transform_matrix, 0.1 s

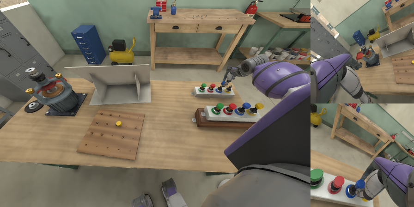R 428 -646 113, 0 0 -100, 75 -66 0, 14, tips 15 26 124, 15 65 125, 7 45 63, -10 43 56. L 339 382 429, 0 0 -100, -100 0 0, 96, tips 15 12 123, 21 -106 124, 4 -106 125, -12 -107 122. Base. Head -24 53. Camera 146 -30 567, 55 -25 -80, -41 -91 0
right matrix: 0.663 0.749 -0.001 0.428 0.749 -0.663 0.000 -0.646 -0.001 -0.001 -1.000 0.113; gripper: 0.014; thumb: 0.015 0.026 0.124; index: 0.015 0.065 0.125; middle: 0.007 0.045 0.063; ring: -0.010 0.043 0.056
left matrix: 0.000 -1.000 0.001 0.339 -1.000 0.000 -0.002 0.382 0.002 -0.001 -1.000 0.429; gripper: 0.096; thumb: 0.015 0.012 0.123; index: 0.021 -0.106 0.124; middle: 0.004 -0.106 0.125; ring: -0.012 -0.107 0.122
base: 0.000 0.000 0.000
head: -0.420 0.926

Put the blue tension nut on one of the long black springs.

right matrix: 0.663 0.748 -0.001 0.428 0.748 -0.663 0.000 -0.646 -0.001 -0.001 -1.000 0.110; gripper: 0.000; thumb: 0.017 0.042 0.120; index: 0.017 0.050 0.121
left matrix: 0.000 -1.000 0.002 0.339 -1.000 0.000 -0.002 0.382 0.002 -0.002 -1.000 0.429
head: -0.423 0.926
